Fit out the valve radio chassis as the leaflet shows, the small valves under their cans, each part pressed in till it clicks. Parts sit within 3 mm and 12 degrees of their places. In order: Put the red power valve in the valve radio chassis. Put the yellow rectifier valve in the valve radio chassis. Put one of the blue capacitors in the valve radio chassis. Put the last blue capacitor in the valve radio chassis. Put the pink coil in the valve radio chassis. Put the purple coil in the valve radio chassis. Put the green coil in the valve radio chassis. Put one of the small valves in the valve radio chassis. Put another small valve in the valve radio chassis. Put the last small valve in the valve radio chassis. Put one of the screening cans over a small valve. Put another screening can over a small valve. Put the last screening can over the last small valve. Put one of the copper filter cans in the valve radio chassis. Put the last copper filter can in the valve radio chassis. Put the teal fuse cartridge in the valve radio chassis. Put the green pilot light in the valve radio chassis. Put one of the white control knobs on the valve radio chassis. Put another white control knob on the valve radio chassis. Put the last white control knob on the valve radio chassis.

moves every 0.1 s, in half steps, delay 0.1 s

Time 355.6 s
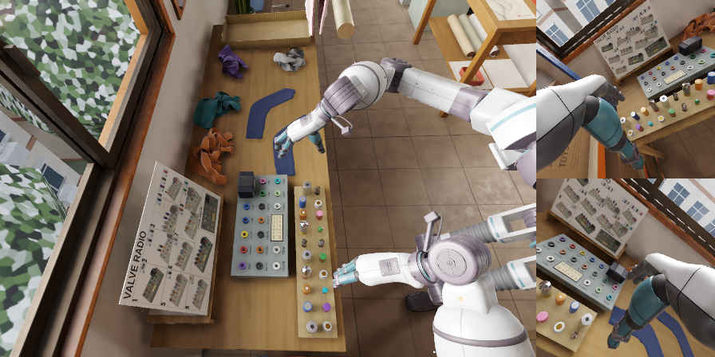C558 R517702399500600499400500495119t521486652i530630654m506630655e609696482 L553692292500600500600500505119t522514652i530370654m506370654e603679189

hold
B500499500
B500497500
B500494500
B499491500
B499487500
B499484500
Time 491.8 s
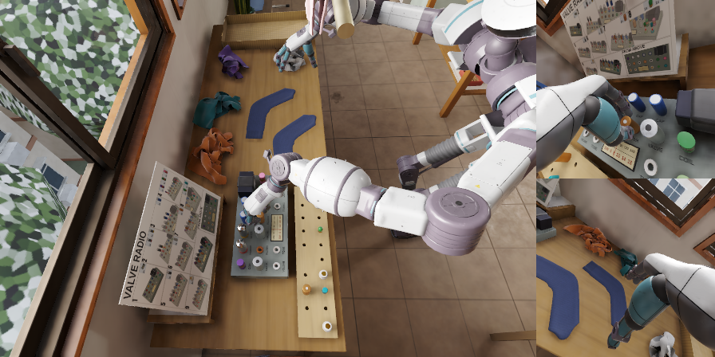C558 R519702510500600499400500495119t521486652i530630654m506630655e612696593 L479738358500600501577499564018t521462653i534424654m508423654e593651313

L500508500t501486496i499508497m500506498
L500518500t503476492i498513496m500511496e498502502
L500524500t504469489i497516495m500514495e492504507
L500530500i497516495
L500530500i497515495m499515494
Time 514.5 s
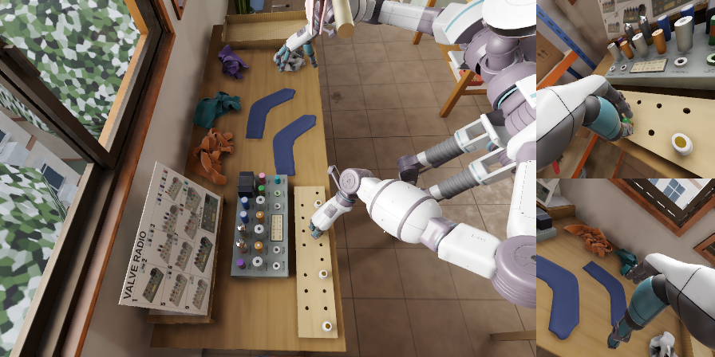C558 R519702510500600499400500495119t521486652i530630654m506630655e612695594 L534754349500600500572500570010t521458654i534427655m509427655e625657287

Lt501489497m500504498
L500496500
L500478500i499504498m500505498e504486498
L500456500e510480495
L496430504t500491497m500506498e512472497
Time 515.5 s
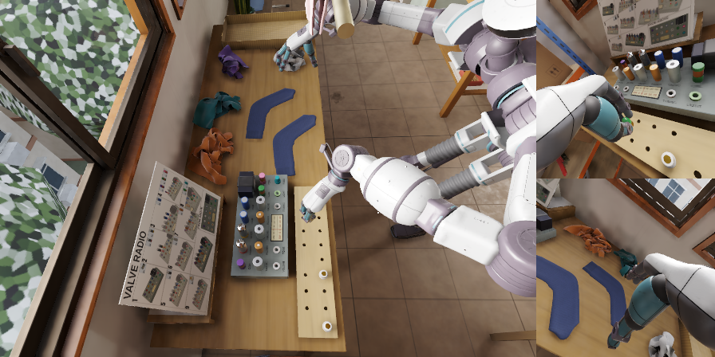C558 R519702510500600499400500495119t521486652i530630654m506630655e612696593 L524731359500600500571500570008t522455653i534427654m509427655e619647291

L401484592i498506498e393476594
L404488589498496502500t500489497
L418496578500496502500
L433510565m500506497
L451520542500498502500i499506498e458510549
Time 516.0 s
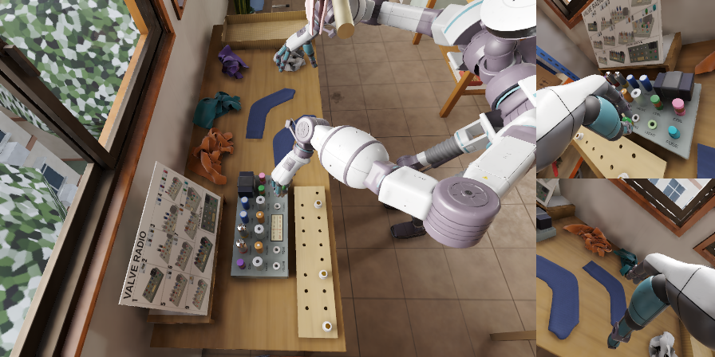C558 R519702511500600500400500495119t521486652i530630654m506630655e611696593 L500728381501600500568499573006t522454653i533427654m509428655e593643314

L472528524e474512530
L489518509e489506513
hold
Lt499493498i499504499m500504499
hold
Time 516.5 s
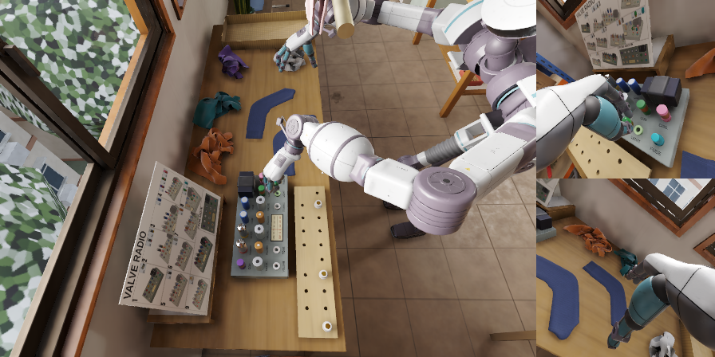C558 R519702510500600499400500495119t521486652i530630654m506630655e612696593 L495732386501600500567500574006t522454653i534427654m509428654e586645322

L500504500
L500520500m500504498
L500536500
L502542500
L502538500
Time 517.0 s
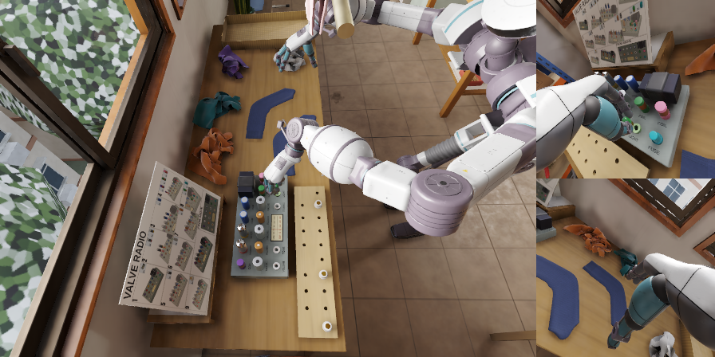C558 R519702510500600499400500495119t521486652i530630654m506630655e612696593 L495737386500600500567500574006t522454654i534426655m509428655e586648322

L500528500
L500518500500500502500e498502502
L500512500
L500508500
L500506500
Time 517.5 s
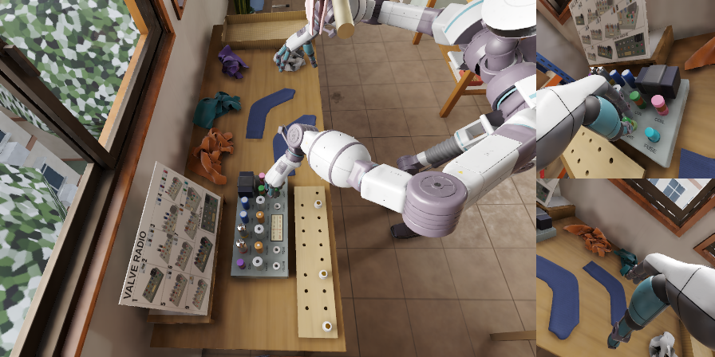C558 R519702510500600499400500495119t521486652i530630654m506630655e612696593 L495743386500600500567500574006t522454654i534426655m509428654e585650323

hold
hold
hold
L500510500t500487495i499507497m500506497
L500518500t501479492i498511496m499510495
L500524500t502476491i498512496m499511495
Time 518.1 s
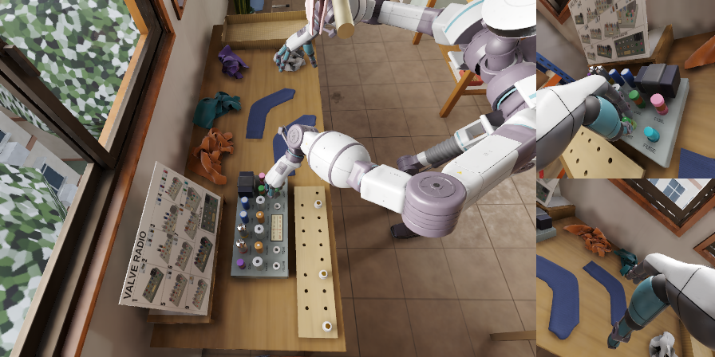C558 R519702510500600499400500495119t521486652i530630654m506630655e612696593 L495744386499600500567500574006t522454653i534427654m509429654e585651323

L500530500t502474489i497513496m499512495
Lt503471488i497514495m500513495
Lt504469487m500514494
L498518498
L498508498t504472488i497513495m499513494
L498502498t503476490i497511496m499511495
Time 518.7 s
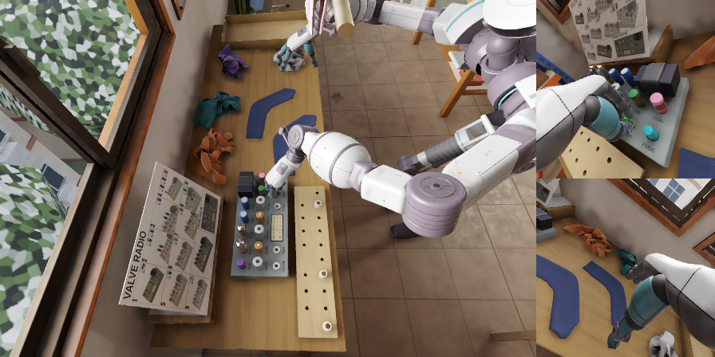C558 R520702510500600499400500495119t521486652i530630654m506630655e612696593 L495745386499600500567501574004t521453653i534428654m509429653e584652323

L498498498t502479492i497510497m500510496
L500496498t502481493i498509497m500508497
Lt502482494i498508497
Lt502483494i498508497m500508497
Lt501485495i498507498m500507497
L500498500t501489496i499505498m500505498
L500500500t500496499i500502499m500502499
L500502500t500501500i500500499m499500500
Li500499500m500499500
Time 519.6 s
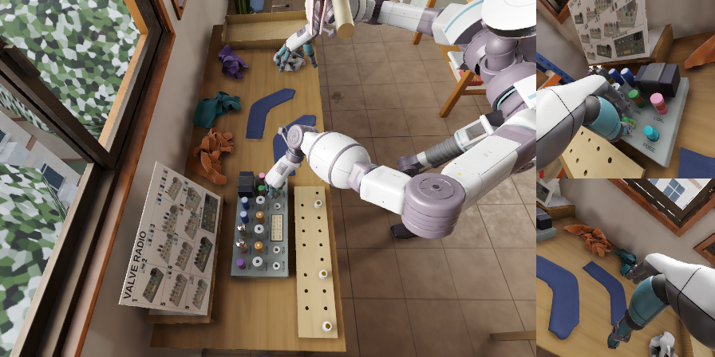C558 R519702510500600499400500495119t521486652i530630654m506630655e612696593 L495744386500600500568500574007t522455653i535426654m508428654e585652323

Lm500499500
Lt500501500i499499500m500498500
L500500500t500503500i499497500m500496500e500490502
L504482498t500508500i499493500m500492500
L514462497i499493500m501492500
L539458491t500505500i500496500m501496500
Re498500500 L565462483e537476457
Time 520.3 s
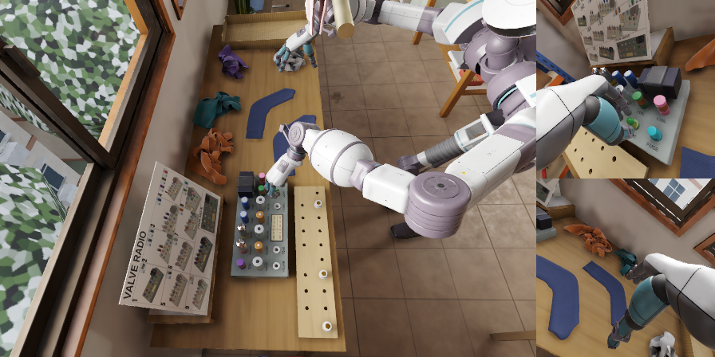C558 R519702510500600499400500495119t521486652i530630654m506630655e612695594 L497739385500600500568500574023t521463653i533419654m508420654e586649322

L591474477t500504500i500498500m501498500e548480446
L608490472t500506500i500496500m500495500e556488440
L614508471i500497500e556498442
L610522472e552506448
L591542479
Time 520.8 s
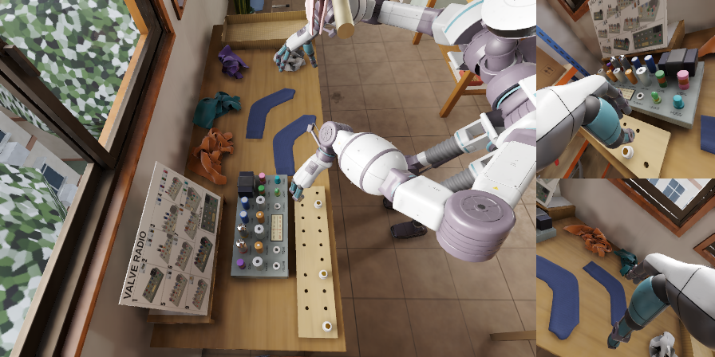C558 R519702510500600499400500495119t521486652i530630654m506630655e612695594 L522736379498600500568501574033t521469653i534415654m509415654e598646308

L565552485500498496500
L535550491
L514542495
L506526500
hold
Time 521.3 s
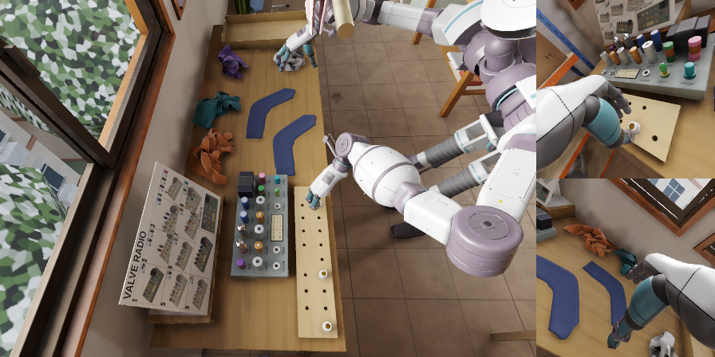C558 R519702510500600499400500495119t521486652i530630654m506630655e612696594 L535747376500600500567500574034t521469653i534415654m509415654e604652302

hold
hold
L498516498
L498532498t500497500i500501500m500501500e494510502
L500540498t500493500i500504500m500504500e492510505
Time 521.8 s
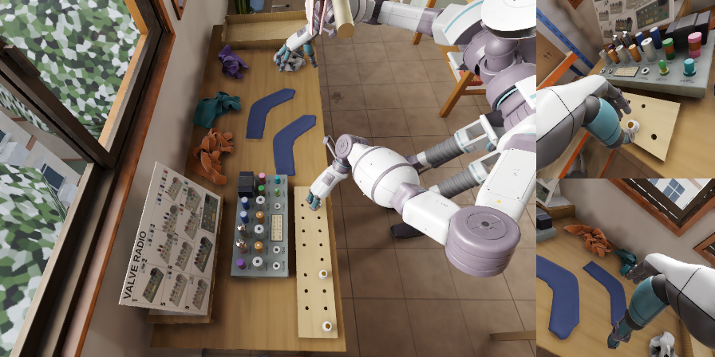C558 R519702510500600499400500495119t521486652i530630654m506630655e612696594 L535749376500600500567500574034t521469653i534415654m509415654e604653302

L500534500t500490500i500508500m500508500
L500520500t500489500i500510500m500510500
Lt500496500i500510500m500511500
Lt500500499i500499500m500499500
Lt501495498i499500499m500500499
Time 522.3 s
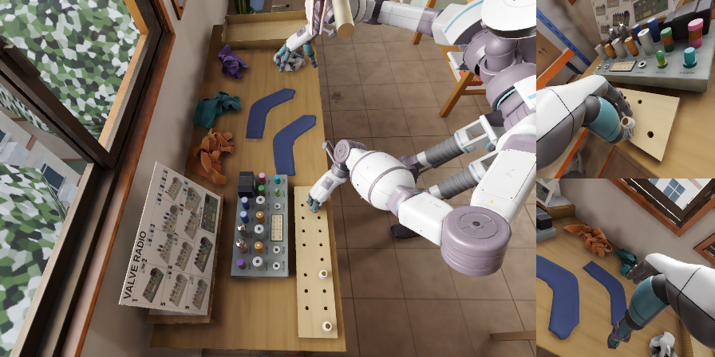C558 R519702510500600499400500495119t521486652i530630654m506630655e612696594 L535755376500600500567500574017t521462654i534424655m509424655e602655303

Lt501489497i499501499m500500498
Lt501488497i499504499m500504498
Li499505498
Li499506498m500506498
L500498500
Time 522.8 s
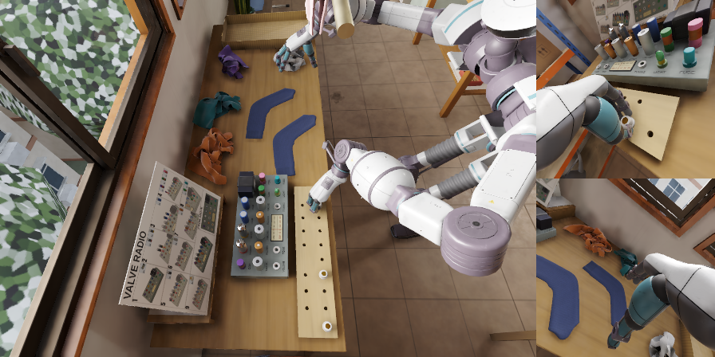C558 R519702510500600499400500495119t521486652i530630654m506630655e612696594 L535755376500600500567500574016t522459653i533422654m509422654e602655303

L500484500
L500464500
L498442500e512472493
L490428499e514464495
L468420496500498500500e504460504
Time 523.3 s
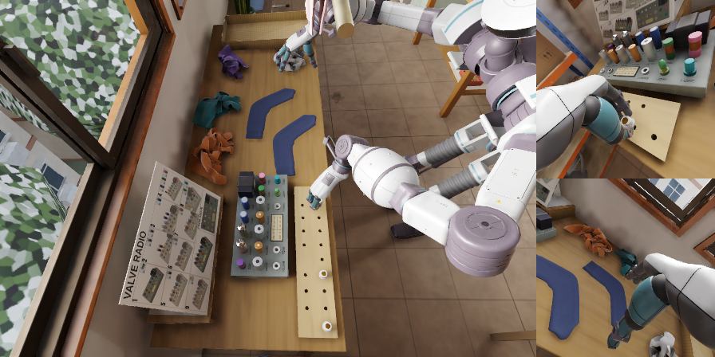C558 R519702510500600499400500495119t521486652i530630654m506630655e612695594 L535749376500600500567500574016t522459653i533422654m509422654e604652302

L441422494500496500500e495462512
L411434491500494500500e478468528
L395460488500490498500e465482537
L389476488500488500500e457490543
L395488490500490502500e455500545
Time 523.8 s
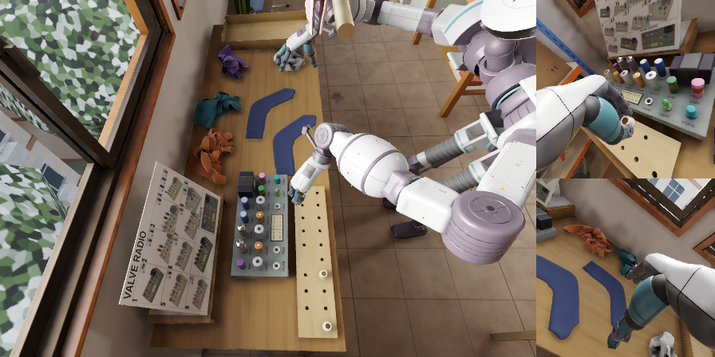C558 R519702510500600499400500495119t521486652i530630654m506630655e611696594 L514731374501600500562499578016t522459653i533422654m509422654e601644306

L409500491498492502500e461508539
L427510491498494502500e467510535
L451522494
L472526496500498502500
L488516497
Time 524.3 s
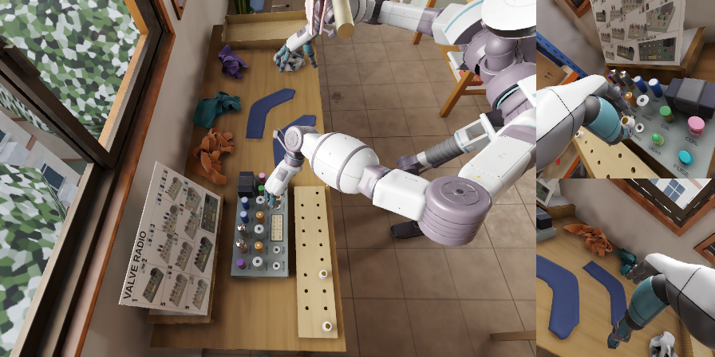C558 R519703510500600499400500495119t521486652i530630654m506630655e612695594 L495732372501600500558500581016t522459653i533422654m509422654e591645316

hold
hold
hold
L500520502
L500538502
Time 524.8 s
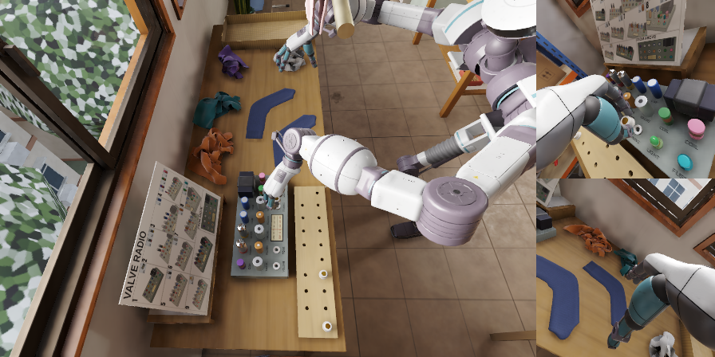C558 R519702510500600499400500495119t521486652i530630654m506630655e612695594 L494734371500600500557500582016t522459653i533422654m509422654e590647317

L500546502
L500538500e494512504
L500528500
L500516500
L500512500
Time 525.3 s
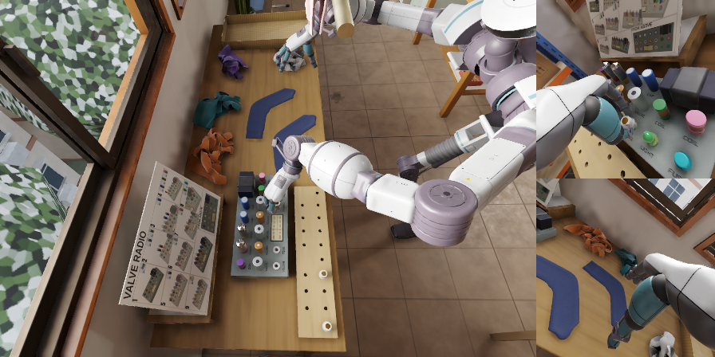C558 R519702510500600499400500495119t521486652i530630654m506630655e612696594 L494743372500600500558500582016t522459653i533422654m509422654e588651318

L500510500
hold
hold
hold
L500510500t500482495i499509498m499509497
L500518500t502472489i498515495m499514494
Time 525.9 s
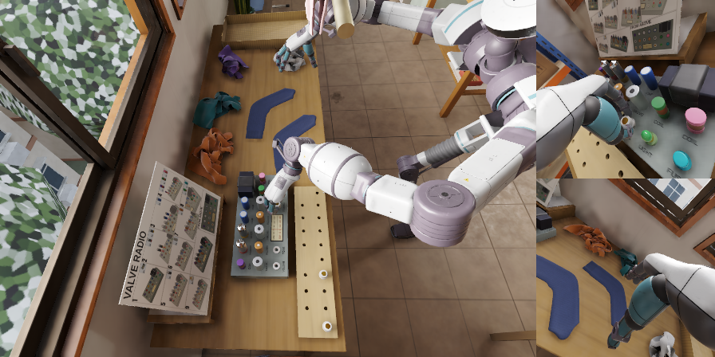C558 R519702510500600499400500495119t521486652i530630654m506630655e612696594 L494745372500600500558500582016t522459653i533422654m509422654e588652318

L500524500t502470488m499514494
L500530500i498515495m500515494
L500530500t504470488m500514494
hold
L500520500
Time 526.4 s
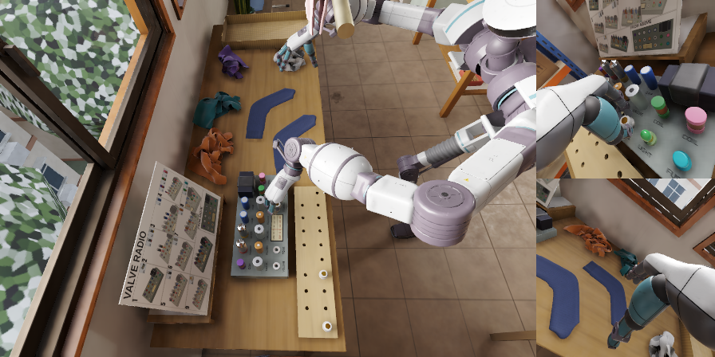C558 R520702510500600499400500495119t521486652i530630654m506630655e612696594 L494746372499600500557501582014t521458652i534424654m509422653e588653318

L500510500t504471489i497514495m499514495
L500502500t503473490
L500496500t503474491i497513496m499513496e502488500
Re500502498 L500496500t503475491i498512496m500512495e500490502
L500496500t503477492m500511496
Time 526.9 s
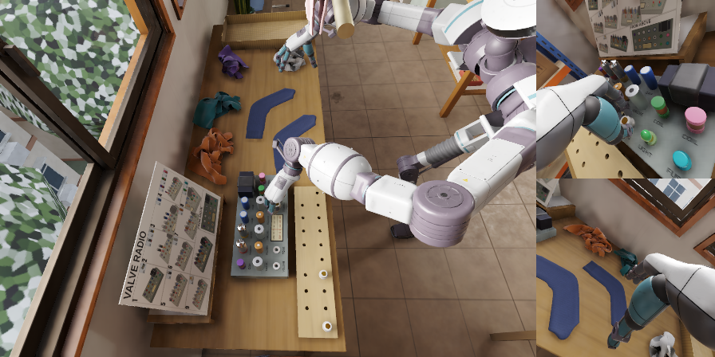C558 R519702510500600499400500495119t521486652i530630654m506630655e612695594 L494745372500600500558500582014t521458653i534423654m508423654e588652318

Lt503479493i498510497m500510496
Lt502481493m500509496
Lt501486496i499507498m500506498
L500500500t500495498i500503499m500502499
L500502500t501500500i501500500m499500500
Lt500501500i500499500m500499500
Li500499500m500499500
Li500499500m500499500
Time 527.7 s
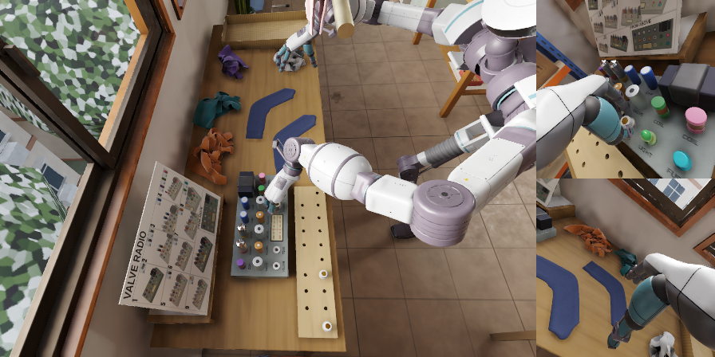C558 R519702510500600499400500495119t521486652i530630654m506630655e612696593 L494746372500600500558500582018t521461653i534422655m508421654e588652318

L502498500t500502500i500497500m500497500
L504480494t500508500i499493500m500493500
L511462483t500504500i499497500m501497500
L525456460t500505500i500497500m501497500
Re500502500 L541462435500502500500t500503500i500498500m500498500e554478444
L553476410i500498500m500498500e575484426
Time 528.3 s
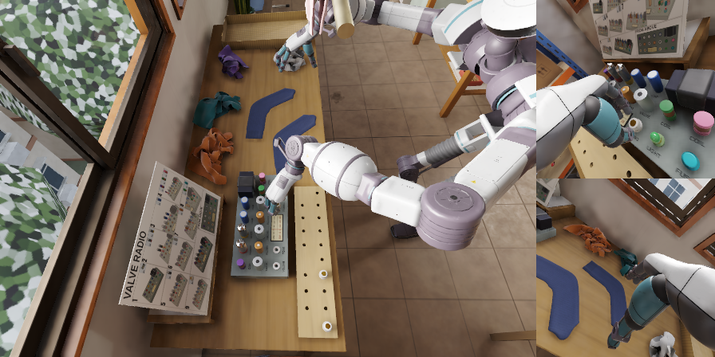C558 R519702511500600499400500495119t521486652i530630654m506630655e612696593 L497739368500600500558500582029t521466653i534417655m509416654e592650314

L564488395500504500500m500499500e590496417
L570496388t500501500e602504414
L570498386500504498500t500501500e606508420
L570500386e611514425
L570502386500504500500e613520433
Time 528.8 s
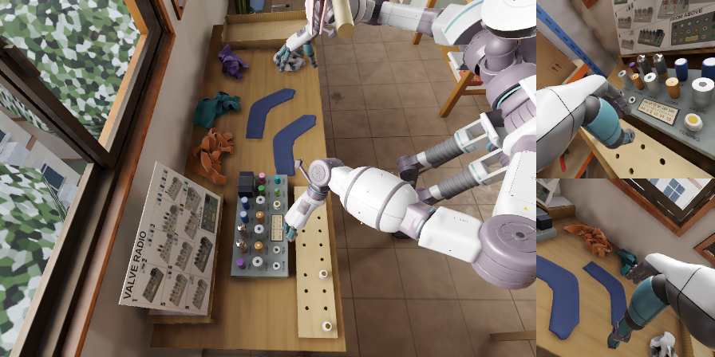C558 R519702510500600499400500495119t521486652i530630654m506630655e612696593 L513736341500600500560500580033t521469653i534415655m509414654e616649293

L570510388e616526439
L564516395500502500500e609530450
L554532414e584528466
L539546435
L521546462
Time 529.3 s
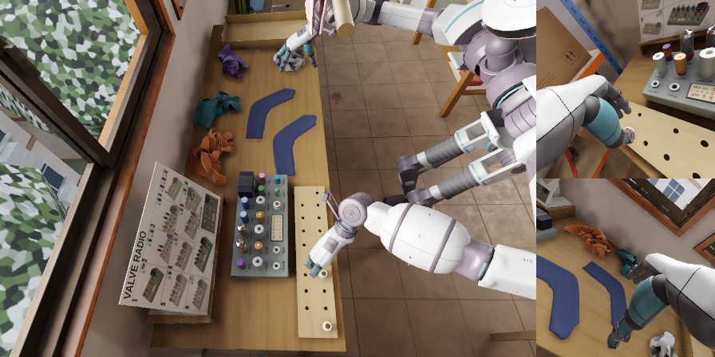C558 R519702510500600499400500495119t521486652i530630654m506630655e612696593 L530739314499600500562500579034t521469653i534415655m509414654e644655278

L511544483
L502524496500502500500
hold
L500500500500500500500
hold
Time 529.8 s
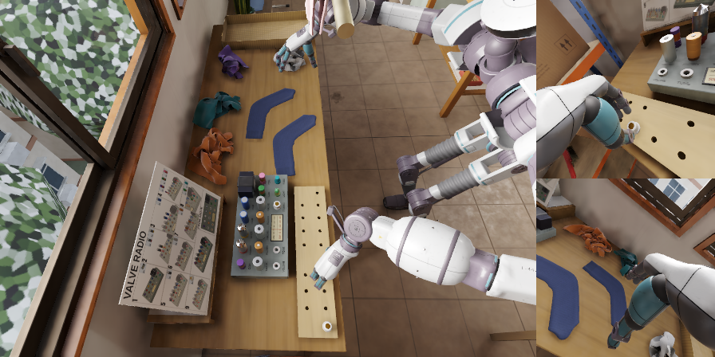C558 R519702510500600499400500495119t521486652i530630654m506630655e612696593 L533747309500600500563500578034t521469653i534415655m509414654e648659277

L500504500
L500516500
L502530500t500499500i500502500m500501500
L502536500t500495500i500505500m500505500
L500534502t500492500i500509500m500508500
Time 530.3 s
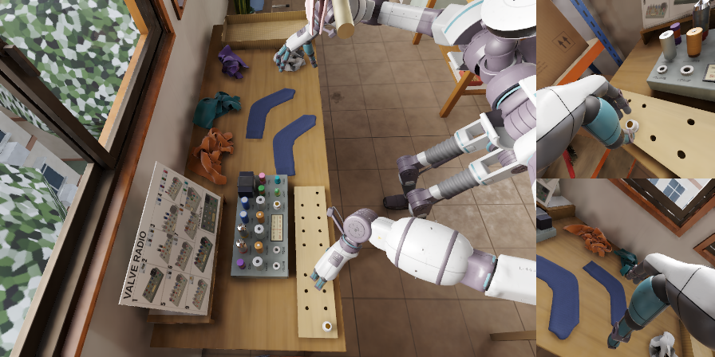C558 R519702510500600499400500495119t521486652i530630654m506630655e612696593 L534751309500600500562500578033t521469653i534415655m509414654e647659277

L498520502t500489500i500511500m500510500
L500508500t500490500i500506500m500510500e502512500
Lt500501500i500501500m500501500
Lt501497499i499502499m500501499
Lt501493497i499504498m500503497
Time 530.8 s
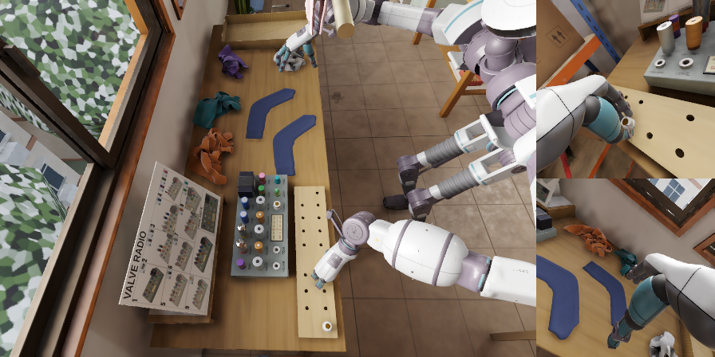C558 R519702510500600499400500495119t521486652i530630654m506630655e612696593 L534755309500600500562500578017t521461654i534424655m509423655e647662277

Lt501489497i499506498m500505498
Lt501490497
hold
L500498500
L500482500
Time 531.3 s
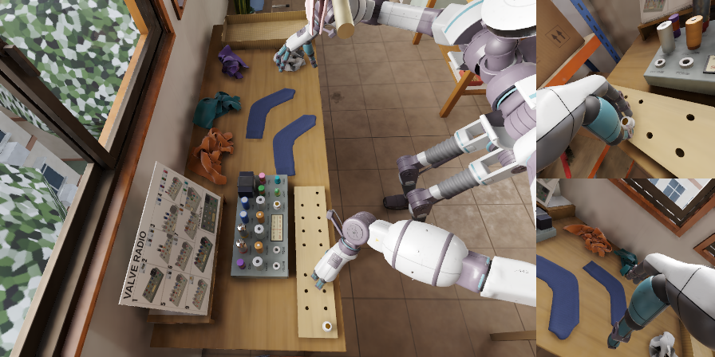C558 R519702510500600499400500495119t521486652i530630654m506630655e612696593 L534755309500600500562500578016t522461653i534424655m509423654e647662277

L500462500m499505498
L496438502
L490424507
L463420519e473474508
L436424533e442464522
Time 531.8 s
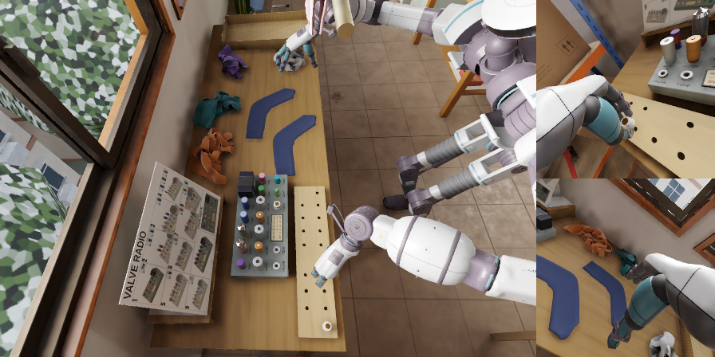C558 R519702510500600499400500495119t521486652i530630654m506630655e612696593 L533744309499600500562500578016t522461653i534424655m509423654e649660277

L409442545t500490497i499507498m500506498e410464535
L396462552e395470546
L392478554e390476554
L400490552m500505498e400480556
L413500545
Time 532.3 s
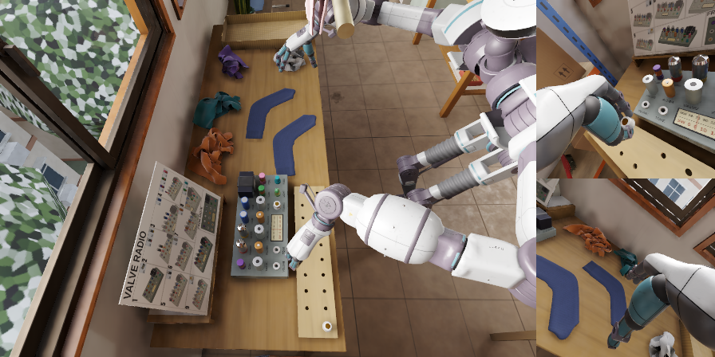C558 R519703510500600499400500495119t521486652i530630654m506630655e611696593 L510730320500600500562499578016t521461653i534425654m509424654e626652286

L428508535
L452520524
L471524512
L488520503
hold
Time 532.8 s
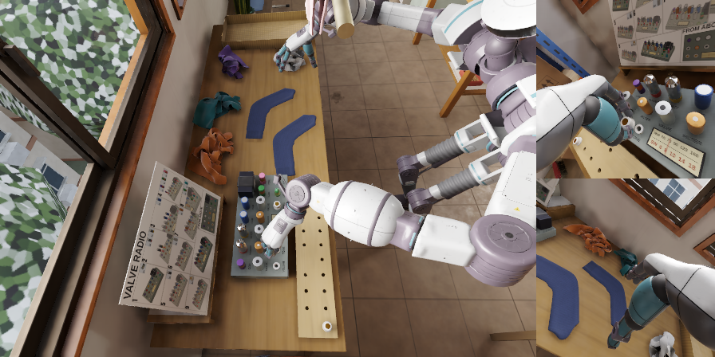C558 R519702510500600499400500495119t521486652i530630654m506630655e612696593 L494733329501600500562499578016t521461653i534425654m509423654e610652297

L502500500
hold
L500504500
L500518500
L500534500e492506505
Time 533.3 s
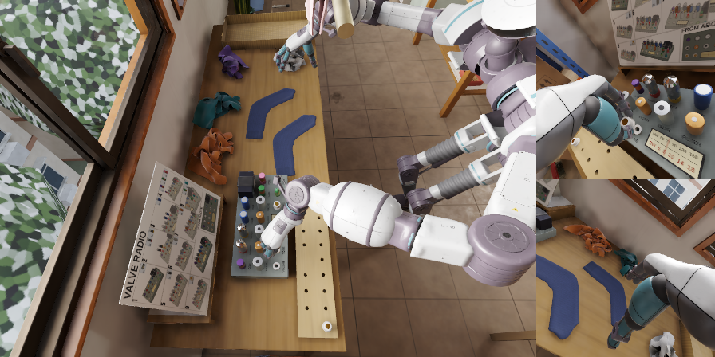C558 R519702510500600499400500495119t521486652i530630654m506630655e612696593 L493734329500600500562500578016t521461653i534425654m509423654e610653297

L500542500
L498536500
L500528498
L500518498
L500512498
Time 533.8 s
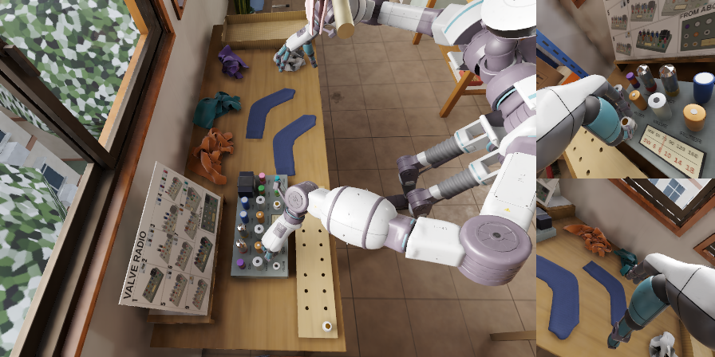C558 R519702510500600499400500495119t521486652i530630654m506630655e612696593 L493743329500600500562500578016t521461653i534425654m509423654e608655298

L500508500
hold
L500502500
L500500500
hold
